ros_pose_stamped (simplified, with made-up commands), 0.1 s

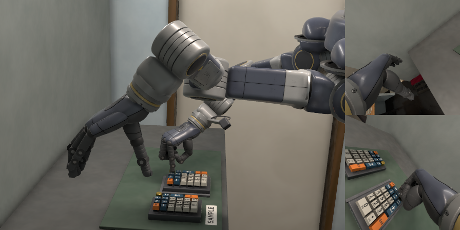R 483 -34 63, 18 10 -98, 84 51 21, 0, tips 21 44 80, 18 45 123, 7 44 74, -10 40 66, -22 39 60. L 525 481 285, 0 0 -100, -100 0 0, 96, tips 15 12 123, 21 -106 124, 4 -106 125, -13 -107 122, -28 -104 102. Base. Camera 344 1189 607, 11 -95 -30, -99 -12 2
right_pose: {position: {x: 0.4832, y: -0.0342, z: 0.0635}, orientation: {x: 0.487, y: 0.867, z: 0.089, w: 0.053}}
right_gripper: {position: 0.0000}
right_thumb: {thumb_x: 0.0210, thumb_y: 0.0435, thumb_z: 0.0804}
right_index: {index_x: 0.0180, index_y: 0.0448, index_z: 0.1234}
right_middle: {middle_x: 0.0066, middle_y: 0.0436, middle_z: 0.0745}
right_ring: {ring_x: -0.0097, ring_y: 0.0400, ring_z: 0.0665}
right_little: {little_x: -0.0224, little_y: 0.0389, little_z: 0.0598}
left_pose: {position: {x: 0.5250, y: 0.4815, z: 0.2855}, orientation: {x: 0.707, y: -0.708, z: -0.001, w: 0.002}}
left_gripper: {position: 0.0960}
left_thumb: {thumb_x: 0.0151, thumb_y: 0.0120, thumb_z: 0.1231}
left_index: {index_x: 0.0211, index_y: -0.1057, index_z: 0.1242}
left_middle: {middle_x: 0.0040, middle_y: -0.1062, middle_z: 0.1253}
left_ring: {ring_x: -0.0125, ring_y: -0.1069, ring_z: 0.1215}
left_little: {little_x: -0.0281, little_y: -0.1044, little_z: 0.1022}
base: {forward: 0.0000, left: 0.0000, turn_left: 0.000}

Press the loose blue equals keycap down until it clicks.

right_pose: {position: {x: 0.4814, y: -0.0429, z: 0.0551}, orientation: {x: 0.487, y: 0.867, z: 0.090, w: 0.053}}
right_thumb: {thumb_x: 0.0206, thumb_y: 0.0446, thumb_z: 0.0806}
right_index: {index_x: 0.0179, index_y: 0.0460, index_z: 0.1235}
right_middle: {middle_x: 0.0066, middle_y: 0.0436, middle_z: 0.0744}
right_ring: {ring_x: -0.0098, ring_y: 0.0393, ring_z: 0.0671}
right_little: {little_x: -0.0222, little_y: 0.0382, little_z: 0.0602}
left_pose: {position: {x: 0.5223, y: 0.4809, z: 0.2874}, orientation: {x: 0.707, y: -0.707, z: -0.001, w: 0.001}}
base: {forward: -0.0001, left: 0.0000, turn_left: 0.000}
